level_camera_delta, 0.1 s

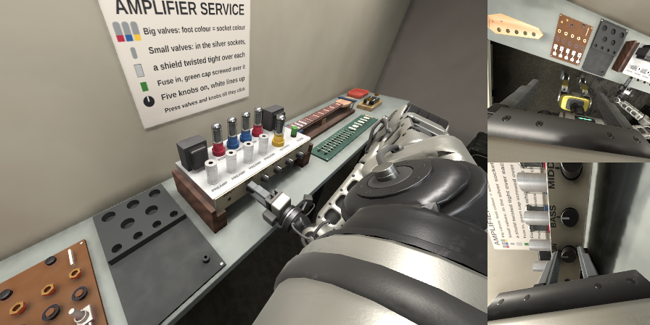R 29 409 392, -67 0 74, 19 97 17, 34. L -351 -81 22, 0 100 0, 67 0 74, 110. Base. Head -48 38. Camera 496, 0 61 79, 100 0 0

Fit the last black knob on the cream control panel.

R509498490 B500500500
